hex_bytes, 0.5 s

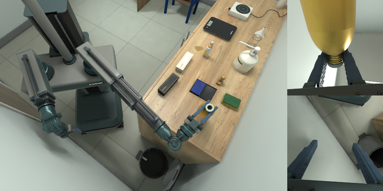R -442 979 183, 0 100 0, 96 0 28, 80. L 307 655 250, 68 -37 64, -69 -2 72, 30. Camera 1745, 0 91 42, 100 0 0

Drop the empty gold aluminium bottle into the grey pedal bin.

8008008008008008000006C1609291A568F66A9AC6
